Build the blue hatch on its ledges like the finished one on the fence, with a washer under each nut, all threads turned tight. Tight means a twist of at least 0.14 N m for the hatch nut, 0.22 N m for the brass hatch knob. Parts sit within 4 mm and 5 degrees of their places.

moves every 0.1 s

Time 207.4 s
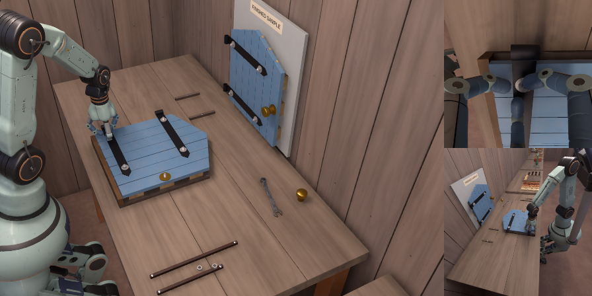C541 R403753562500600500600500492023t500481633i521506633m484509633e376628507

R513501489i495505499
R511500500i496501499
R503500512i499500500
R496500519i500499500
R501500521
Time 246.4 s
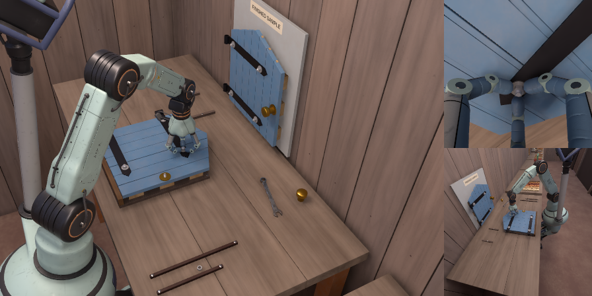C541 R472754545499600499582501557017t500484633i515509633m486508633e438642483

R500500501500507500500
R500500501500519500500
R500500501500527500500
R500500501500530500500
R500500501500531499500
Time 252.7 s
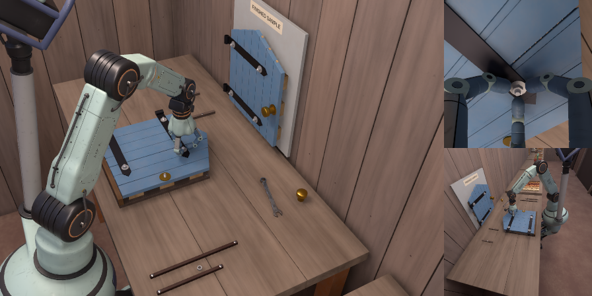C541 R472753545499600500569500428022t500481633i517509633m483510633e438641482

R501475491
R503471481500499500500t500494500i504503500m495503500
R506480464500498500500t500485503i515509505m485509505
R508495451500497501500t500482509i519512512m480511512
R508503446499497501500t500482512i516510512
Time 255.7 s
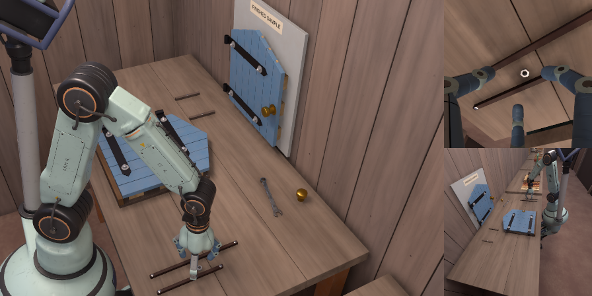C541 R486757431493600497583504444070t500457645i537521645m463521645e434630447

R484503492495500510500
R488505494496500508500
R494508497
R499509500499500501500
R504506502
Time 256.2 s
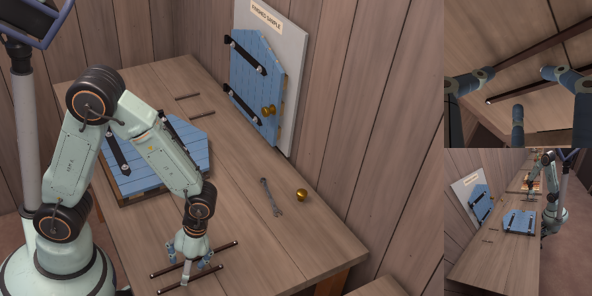C541 R481760429482598491582510443069t500457645i536521645m463521645e438632447

R509503504
R515502507
R519501510i505502502
R520501510i505503502
R520502510i506503502
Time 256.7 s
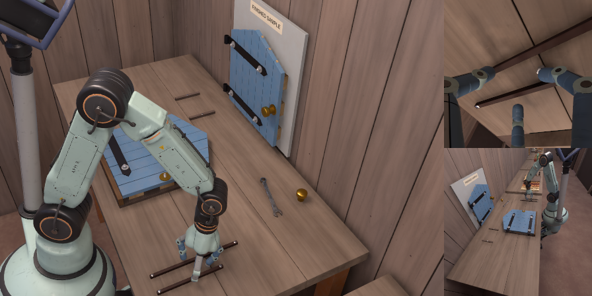C541 R489760432482598491582510443067t500457645i534519644m463521645e443634447

R520502509i507504502
R521502508
R522502505i509505502
R523502502
R523502500i510506502
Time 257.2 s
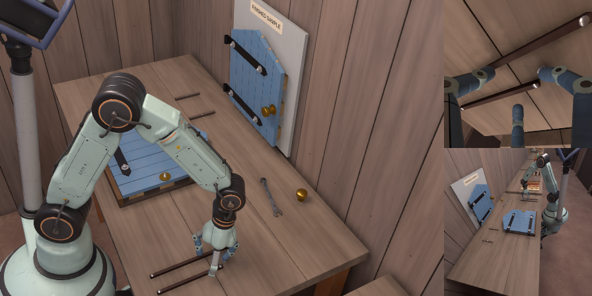C541 R500760436482598491582510443067t500457645i534520645m463521645e450637448

R522502500i510506503
R519503499i510506502
R514503499
R508503500i510506502
hold
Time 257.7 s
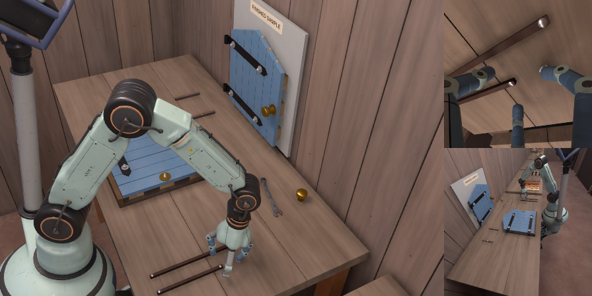C541 R508760436482598491582510443069t500457645i537521645m463521645e455640447

hold
hold
R500497500
R501492501501499501500
R505494503503495499500i504502501
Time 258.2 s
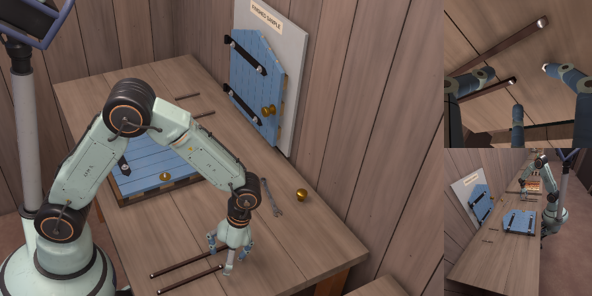C541 R508758436482598492582510444075t500457645i544526647m463521645e454640447

R509498504504490496500i495497499
R512501505505487494500i493496498
R513502506505485493500t500504496i496498500m505497493
R513501506504486493500t500509492i490494490m511494487
R511501505504487493500t500511488i488493487
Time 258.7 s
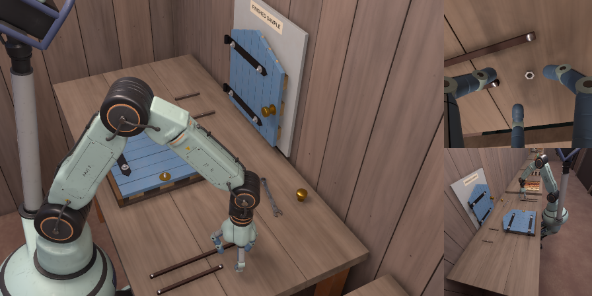C541 R515758439494600497594505466063t500462642i538522645m468518639e453639447

R508501503503490495500t500511491i488493488m509495494
R504501502501495497500i490494493m509495498
Ri491495498m509495500
R500500501t500502499m505497499
Rt500504500m504498500
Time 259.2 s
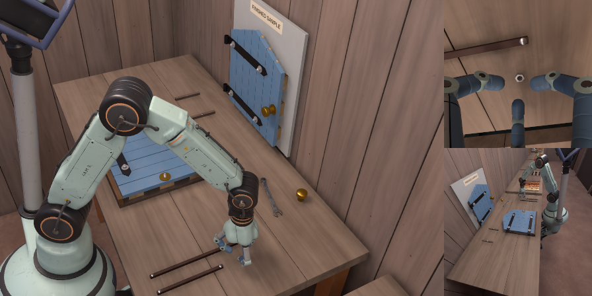C541 R517759440499600500597500475033t500473633i521512633m481511633e453639447

Rt500505500i496497500
Rt500502500i499500500m500499500
R500500500500499500500t500506497i493496496m507496496
R500501500t500504500i498499500m500499500
R501505500501501500500t500505497i492495495m508496495
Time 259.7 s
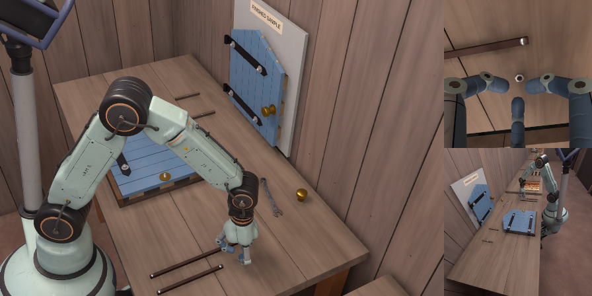C541 R517759440500600500597500476020t500480631i515509631m486508631e453639447

R501510500501503500500t500501502i501501502m497502502
R502514501500503500500t500500501
R501516501500503500500
R501514501i502501501m498501501
R500511500
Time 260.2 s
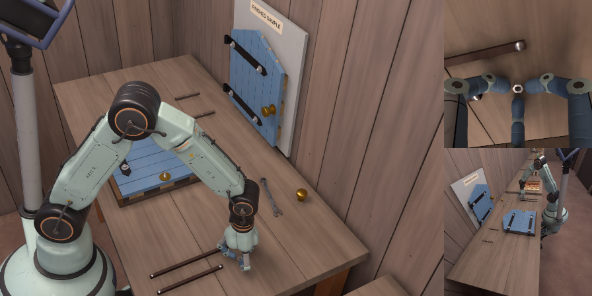C541 R518766441499600500596501471022t500481633i516510633m483510633e457642447

R500506500
hold
hold
Rt500505500i496497500m504498500
hold
hold
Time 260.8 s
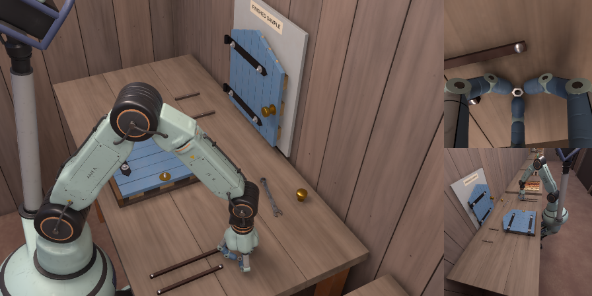C541 R518767441500600501596501471016t500484632i514508632m486508632e458642447

Rt500504501i496498501m504498501
Ri496498501m503498501
Rt500503501m504498501
Rt500500499i499499499m501499499
Rt500501498i497498497m503498497
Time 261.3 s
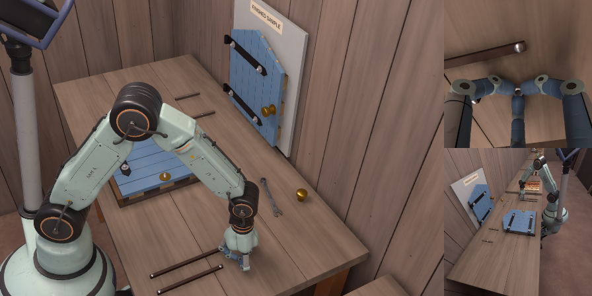C541 R518767441500600501596501471009t500488633i511506633m489507633e458642447

R500500500
R500495500
R500487499
R500480499
R496476508
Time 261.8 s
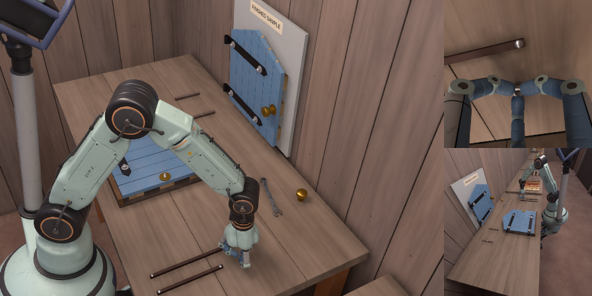C541 R518762440500600501596500471009t500487632i511506632m489506632e455640447

R490474522500499500500
R484477535
R480485544500498501500
R479491548500497501500
R479492550
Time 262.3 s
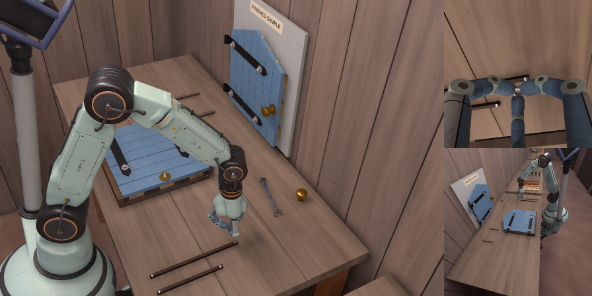C541 R509752460500600500597500474009t500487632i511506632m489506632e443634452

R478492549501498500500
R477492550501498500500
R477493550501498501500
R478493550501498501500
R478494550501497500500
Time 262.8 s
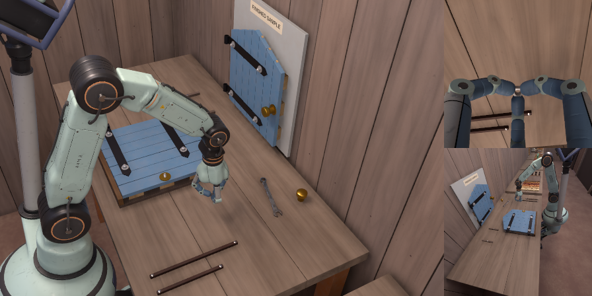C541 R497747487500600500597500478009t500487632i511506632m489506632e435632457

R477494550501497500500
R478495549500498501500
R478496550500498501500
R478497551501498501500
R478497550501498500500
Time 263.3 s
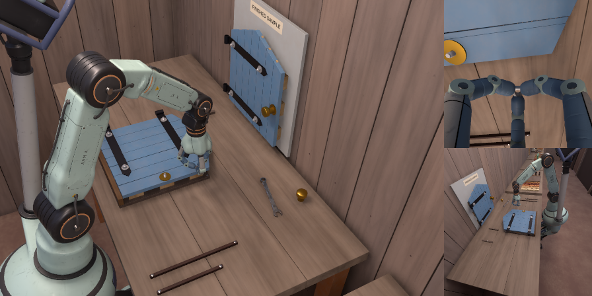C541 R484745514499600499598500482009t500487632i511506632m489506632e434633464

R478497549501498500500
R477497550501497501500
R478498549
R478498550501498500500
R478497551501498500500
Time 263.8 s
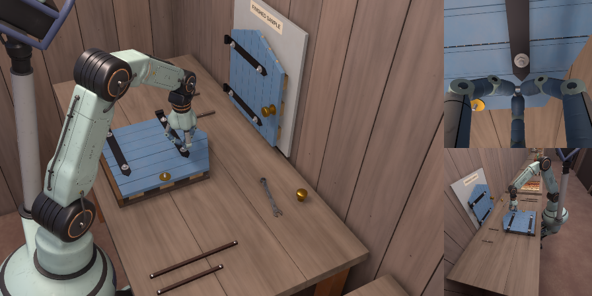C541 R472743541500600499599500486009t500487632i511506632m489506632e435637476

R478497549501498500500
R478497549501497500500
R478497549
R478497549501498501500
R478497550501498501500
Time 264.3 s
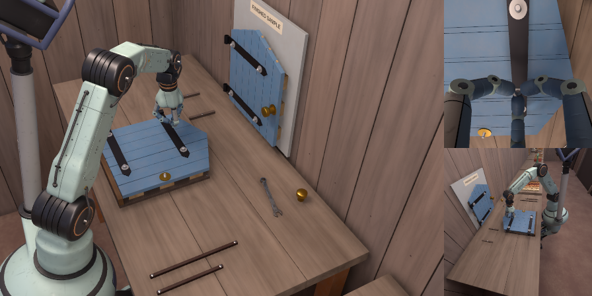C541 R459741569500600499600500491009t500487632i511506632m489506632e434646493

R479500547500498500500
R481503541500498500500
R487507530501498500500
R494511514
R499510504
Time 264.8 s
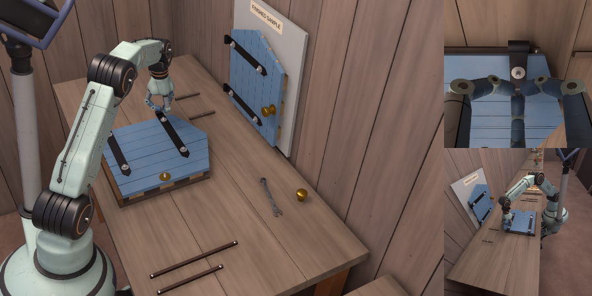C541 R451743587500600499600500494009t500487632i511506632m489506632e431657507

R500505500
hold
R500500500
hold
R500502500t500502499i498498499m502499499
R500506500
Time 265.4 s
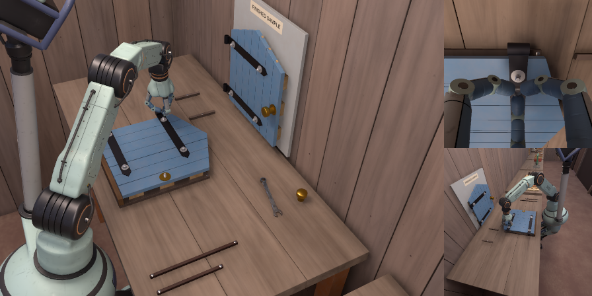C541 R451745588500600500600500494009t500487632i511506632m489506632e431657507

R500511500500501500500
R500513500
R500512500
R500509500
R500507500
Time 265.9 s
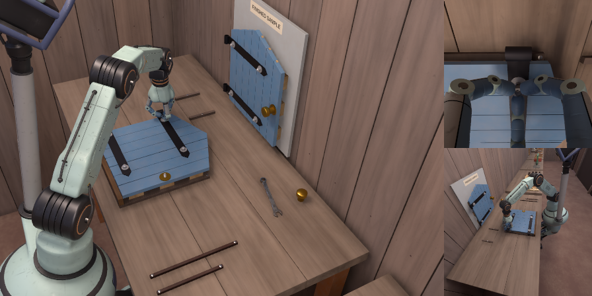C541 R450751588500600500600500493009t500487632i511505632m489506632e432659509

R500506500
R500504500t500501499i499499499m501499499
Rt500500499i499500500m501500500
Rt500498500i502501500m498501500
Rt500495500i504502500m496502500
Ri504502500m496502500
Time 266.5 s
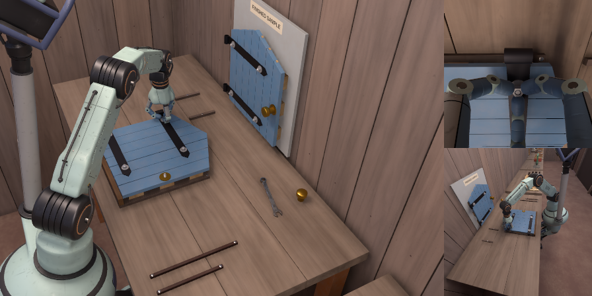C541 R450753588500600500600500493013t500485632i513506632m487507632e432660509

Ri504502500
Ri502502500
Rt500499500
Rt500499501m499501501
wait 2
R508500491
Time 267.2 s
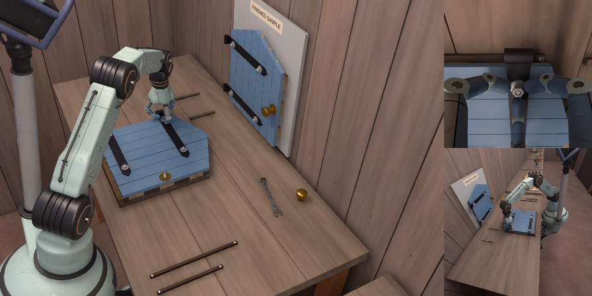C541 R450753588500600500600500493021t500481633i516509632m484509633e432660509

R514499484500501500500
R507499496
R498500513
R500501521
R506500528t500498501
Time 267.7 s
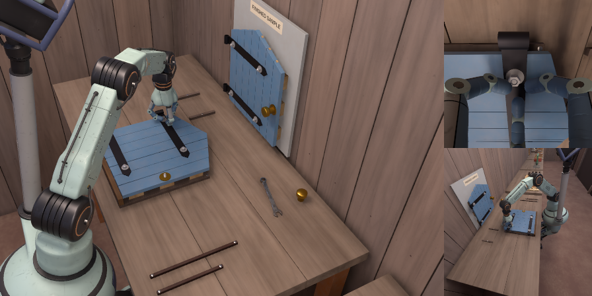C541 R453753584499600498600501493020t500482632i516509632m484509633e433660509

R503500532
R501504507499500500500 B500500500
R501505507
hold
Rt500502500
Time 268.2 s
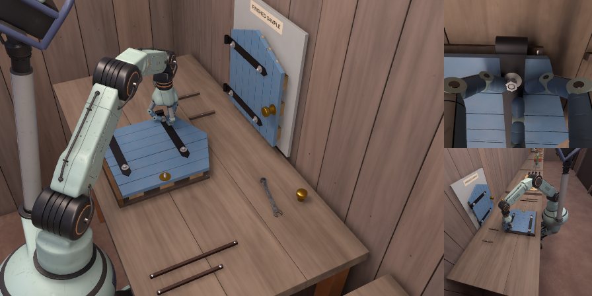C541 R453754586499600496600501495024t500477634i516509632m484509633e434661510

R503501502t500505499
Rt500506499
R500501503t500507498
R497501504501502500500t500508497
R496501505502502499500
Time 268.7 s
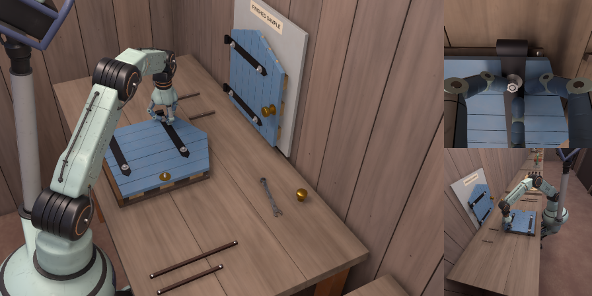C541 R453754586499600497600501493023t500479634i516509632m484509633e433661510

R495500505502502499500t500507497
hold
R499500502501501500500
R500500501t500502498
Rt500501498
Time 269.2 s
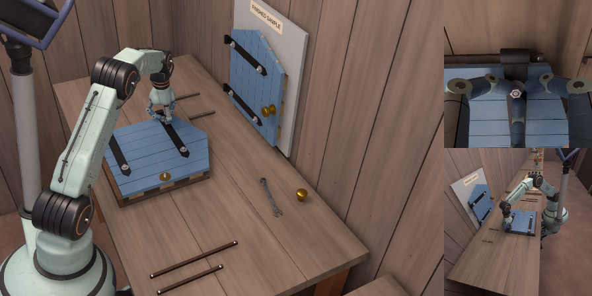C541 R451754588500600499600500491019t500484632i516509632m484509633e432661509

R501499500t500500499
R507499493t500500499
R514498485
R510498492t500501499
R501499509t500503498
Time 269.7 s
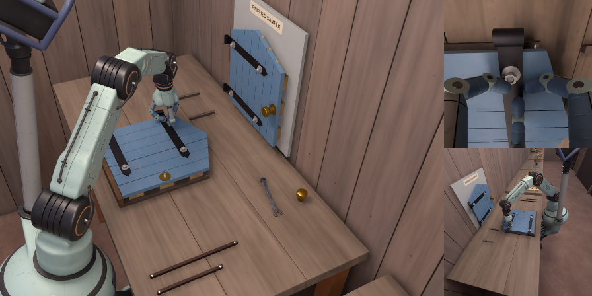C541 R454753584499600499600501491021t500482632i516509632m484509633e434659507

R500501520
R507500526
R507502522t500507497
R497502511
R487499498t500500501
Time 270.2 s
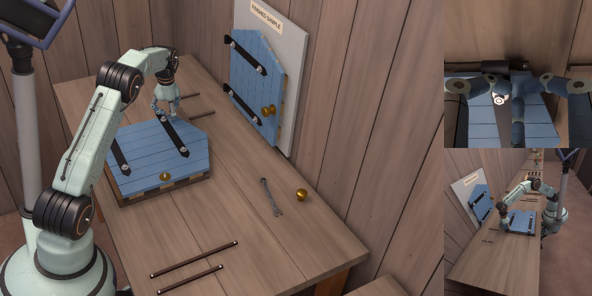C541 R454753593499600499600501491020t500483631i516509632m484510633e433666513

R485500487
R484500489t500498501
R479500496
R482500496m500497499
R492501491m502495497
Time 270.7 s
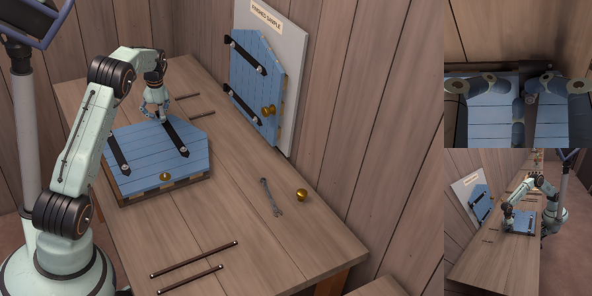C541 R445753588500600499600500491022t500481632i516509632m483510633e430660510

R507500491
R518499494m501499499
R518500491m501500500
R515501484i499503501
R513500487i497503500
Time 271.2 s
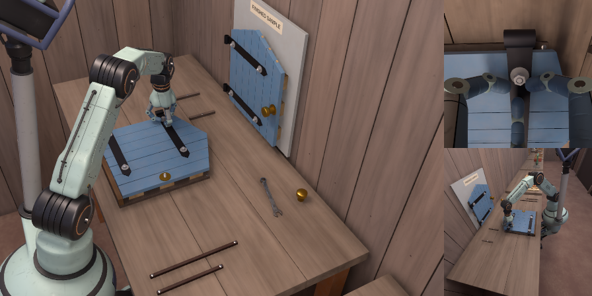C541 R452753583499600499600500491022t500481632i518509633m484509632e433657506

R512500499i498502500
R505501511i499501500
R497501518
R499500521
R506499527
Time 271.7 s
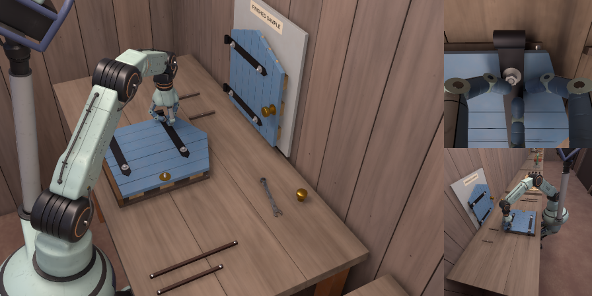C541 R454753584499600498600501492021t500482632i517510633m484509632e434661509

R504499532t500498502
R501504507499500500500m499501501 B500500500
R501505507
R501505507498502500500
Rt500500501
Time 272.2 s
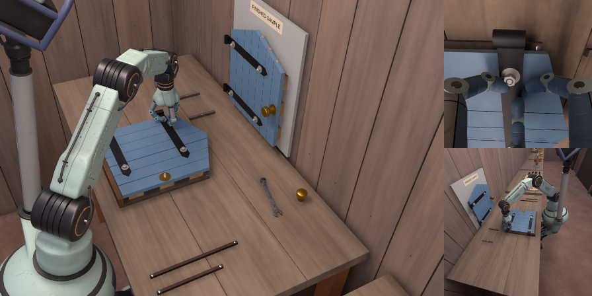C541 R455754585498600496600501495023t500480633i517510633m483510633e434661509

hold
R501502507
R501501506t500502500
R501501505
R501501504
R501501503
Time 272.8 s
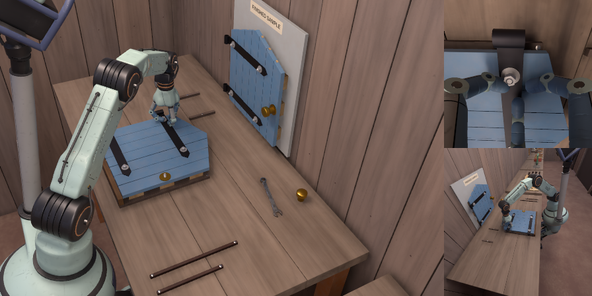C541 R455754585498600496600501495023t500480633i517510633m483510633e434661509

R500501502t500502499
R500501501
hold
R501500501
R499500502
R497500504501501500500
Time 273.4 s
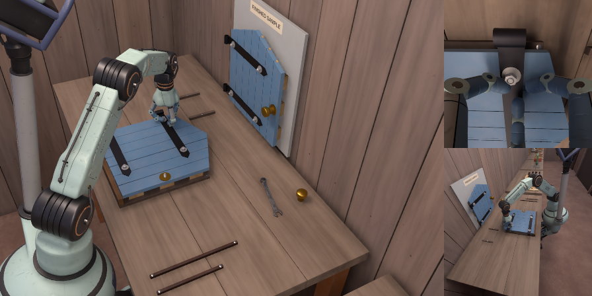C541 R454754584499600496600501494022t500481632i517510633m483510633e434661509

R494500506
R493499508502502499500
R493499509
R494499507501501499500
R496499504501501500500
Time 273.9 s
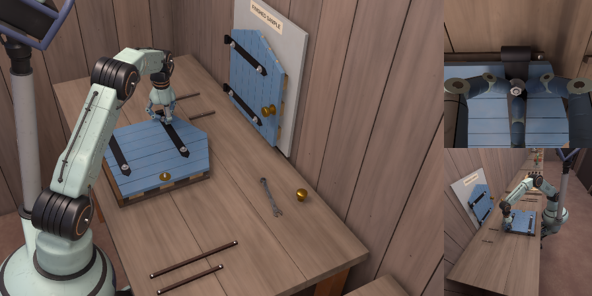C541 R451753588500600499600500492022t500482632i517510633m483510633e432661509

Rt500499500
hold
hold
R508500490
R514499484
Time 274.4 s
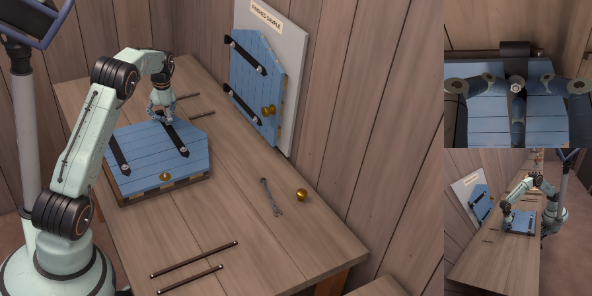C541 R453753585499600499600501491023t500480633i517510633m483510633e433660508

R507498496
R497500513
R500501521t500501500
R508501525
R504502517
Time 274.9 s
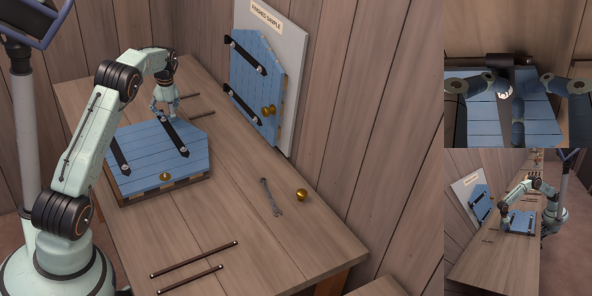C541 R455753592499600499600501491023t500480633i517510633m483510633e433664511

R493501509
R487500497
R486500487
R483499490m500499500
R478500496
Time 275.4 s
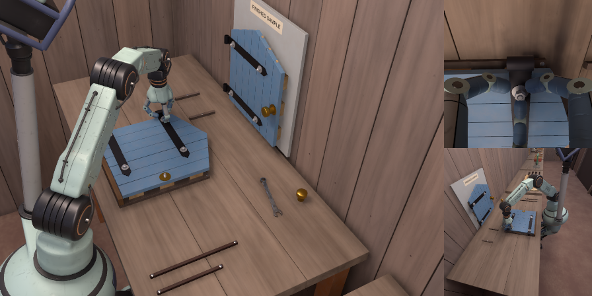C541 R448753589500600499600500491024t500481632i517510633m482514634e431661510

R483500495
R495501490m502496498
R509500491m501499499
R518500494
R518500490
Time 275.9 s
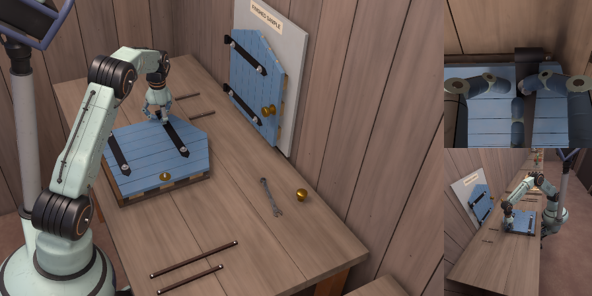C541 R449753586499600500600501491023t500481632i520505633m484509632e431658508

R515501483i499503500
R514501488
R511500501i495502498
R502501513i498501499
R496501519i499501500
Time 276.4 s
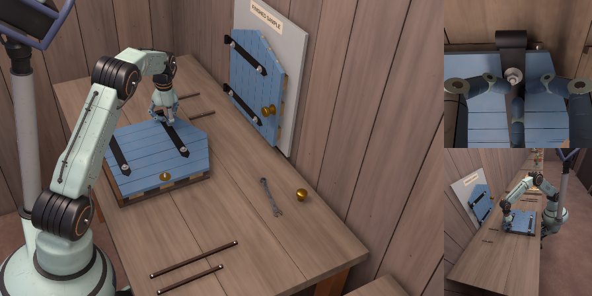C541 R453753585499600498600501491022t500481632i516510632m484509632e433659507

R501500521
R508500524
R504502517
R494501509
R487499496
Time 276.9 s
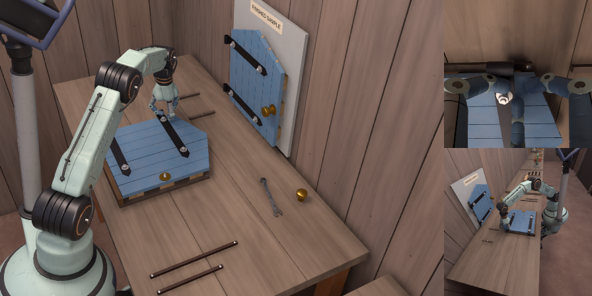C541 R453753593499600499600501491022t500482632i517510632m484509632e433666513

R485500487
R482500490
R478501496t500499500m497498501
R482501495m497491500
R494501490500500500500
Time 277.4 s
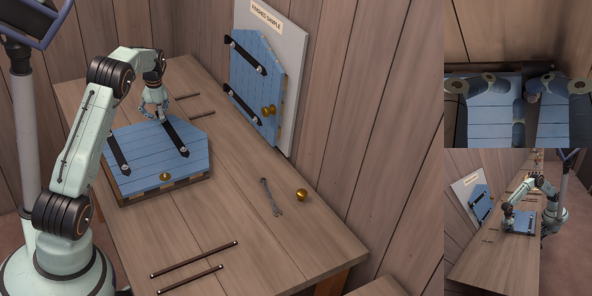C541 R444753588500600499600500491023t500481632i517510632m483511633e429660510

R509500491
R519500494m501500500
R518501490
R514501483i498503501
R513500488i496502500
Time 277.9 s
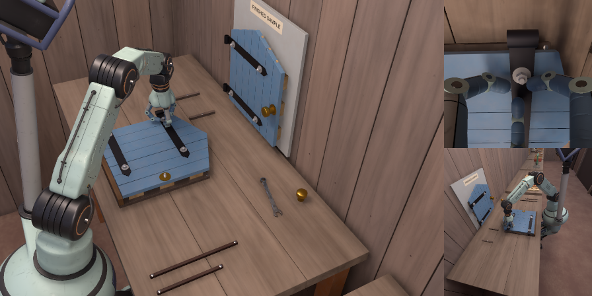C541 R452753582499600499600501491023t500481632i518509633m483510633e432657506

R511500501i496501499
R503501513i498501499
R496501519i499500500
R500500521
R508500525
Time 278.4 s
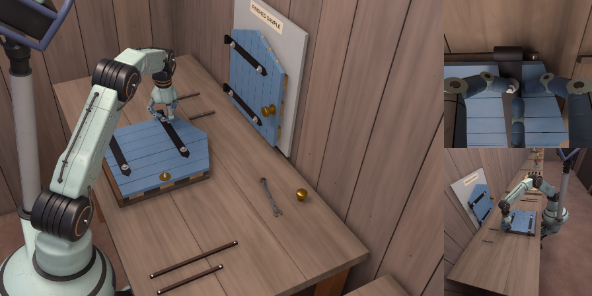C541 R453753590499600499600501491023t500479633i516510633m483510633e433662510

R504502517t500503500
R494501508t500502500
R487499496
R485500487t500499500
R482500490
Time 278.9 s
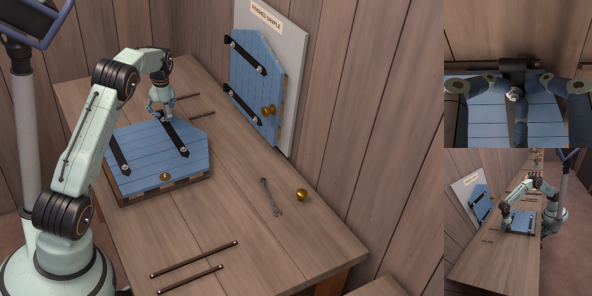C541 R450753590500600499600500491023t500481633i516510633m487516632e432663511

R478500496m498498500
R482501495m498493500
R494502491m501493498
R509500491m500496499
R519499493m500499500
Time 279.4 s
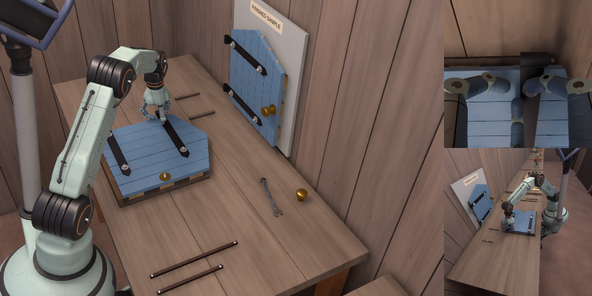C541 R447753586500600500600500491022t500481633i517507633m483509632e430658508

R518500489
R514501484i499503500
R513501488i494505499
R511501500i495502498
R503501513i498501499
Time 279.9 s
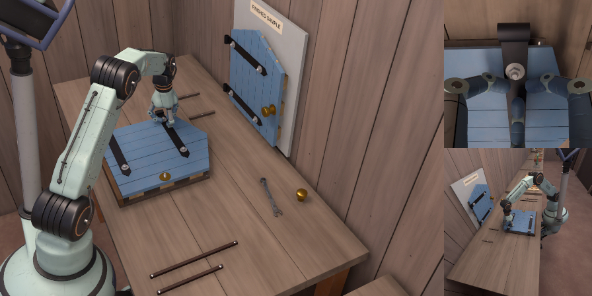C541 R454753583499600499600501491023t500481633i516510633m483510633e433658506

R496500519
R501500521
R508501524
R504502517t500503499
R494500508
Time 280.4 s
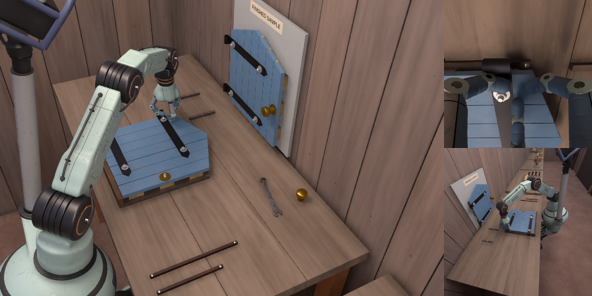C541 R455753593499600499600501491023t500480633i516510632m483510633e433666513

R487499496t500501500
R485500487
R482500491
R481500497t500499500
R495501497m499492499
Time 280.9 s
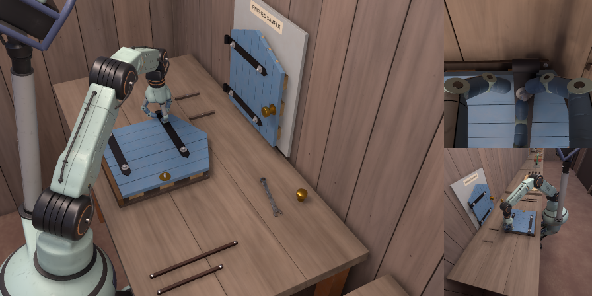C541 R447753589500600499600500491025t500481633i516510632m482517634e430661510

R512502494m502491498
R515501495
Rm500500499
Rm500501500
hold
